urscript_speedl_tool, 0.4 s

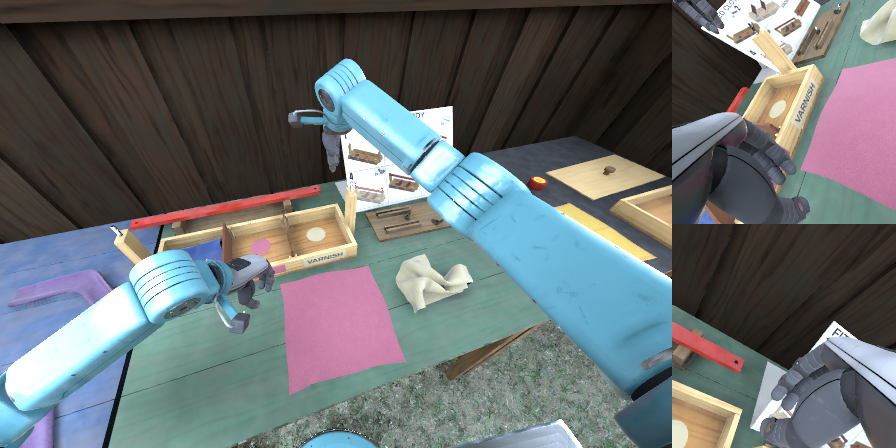R -9 330 548, 0 100 -5, -2 5 100, 20, tips 15 30 124, 21 64 125, 4 64 125. L -158 462 251, 0 100 0, -31 0 -95, 25, tips 15 -26 124, 21 -66 125, 4 -67 125. Base. Head -10 45. Camera 1374, 0 71 70, 100 0 0

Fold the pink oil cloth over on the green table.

speedl(in_tool([0.026, -0.035, 0.022, -0.02, 0.04, -0.09]), a=5) # right
rq_move(157) # right
set_thumb([0.000, -0.026, 0.000]) # right
set_index([-0.001, 0.024, -0.001]) # right
set_middle([0.000, 0.028, 0.000]) # right
speedl(in_tool([0.032, 0.000, 0.028, 0.01, 0.04, -0.24]), a=5) # left
rq_move(145) # left
set_thumb([0.000, 0.023, -0.001]) # left
set_index([0.000, -0.025, 0.000]) # left
set_middle([0.000, -0.025, 0.000]) # left
set_base([0.000, 0.000, 0.000])
set_head([0.00, 0.00])
